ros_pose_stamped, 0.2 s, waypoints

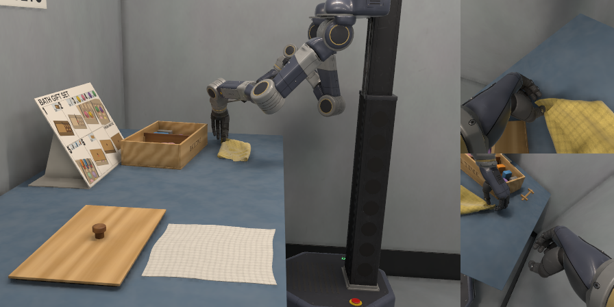R 315 -278 163, 0 5 -100, 100 2 0, 28, tips 15 25 124, 21 68 125, 4 68 125, -13 69 121, -28 71 109. L 471 -64 28, -4 7 -100, -4 100 7, 20, tips 15 -29 124, 21 -64 125, 4 -64 125, -12 -65 122, -27 -67 109. Base. Camera 268 1873 475, 9 -96 -26, -100 -10 2
right_pose: {position: {x: 0.3149, y: -0.2778, z: 0.1626}, orientation: {x: -0.701, y: -0.713, z: -0.015, w: 0.017}}
right_gripper: {position: 0.0279}
right_thumb: {thumb_x: 0.0151, thumb_y: 0.0250, thumb_z: 0.1241}
right_index: {index_x: 0.0208, index_y: 0.0679, index_z: 0.1252}
right_middle: {middle_x: 0.0041, middle_y: 0.0680, middle_z: 0.1251}
right_ring: {ring_x: -0.0129, ring_y: 0.0693, ring_z: 0.1212}
right_little: {little_x: -0.0281, little_y: 0.0711, little_z: 0.1093}
left_pose: {position: {x: 0.4714, y: -0.0636, z: 0.0281}, orientation: {x: 0.023, y: -0.999, z: -0.035, w: 0.018}}
left_gripper: {position: 0.0204}
left_thumb: {thumb_x: 0.0151, thumb_y: -0.0289, thumb_z: 0.1242}
left_index: {index_x: 0.0209, index_y: -0.0645, index_z: 0.1254}
left_middle: {middle_x: 0.0043, middle_y: -0.0642, middle_z: 0.1254}
left_ring: {ring_x: -0.0125, ring_y: -0.0648, ring_z: 0.1216}
left_little: {little_x: -0.0272, little_y: -0.0667, little_z: 0.1089}
base: {forward: 0.0000, left: 0.0000, turn_left: 0.000}

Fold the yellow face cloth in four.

right_pose: {position: {x: 0.3149, y: -0.2778, z: 0.1626}, orientation: {x: -0.704, y: -0.710, z: -0.015, w: 0.017}}
right_thumb: {thumb_x: 0.0150, thumb_y: 0.0258, thumb_z: 0.1242}
right_index: {index_x: 0.0208, index_y: 0.0669, index_z: 0.1251}
right_middle: {middle_x: 0.0041, middle_y: 0.0681, middle_z: 0.1251}
right_ring: {ring_x: -0.0129, ring_y: 0.0692, ring_z: 0.1212}
right_little: {little_x: -0.0280, little_y: 0.0709, little_z: 0.1093}
left_pose: {position: {x: 0.4715, y: -0.0630, z: 0.0331}, orientation: {x: 0.027, y: -0.999, z: -0.034, w: 0.016}}
left_gripper: {position: 0.0259}
left_thumb: {thumb_x: 0.0151, thumb_y: -0.0258, thumb_z: 0.1242}
left_index: {index_x: 0.0209, index_y: -0.0675, index_z: 0.1254}
left_middle: {middle_x: 0.0043, middle_y: -0.0672, middle_z: 0.1254}
left_ring: {ring_x: -0.0125, ring_y: -0.0678, ring_z: 0.1216}
left_little: {little_x: -0.0272, little_y: -0.0697, little_z: 0.1089}
base: {forward: 0.0000, left: -0.0006, turn_left: 0.000}
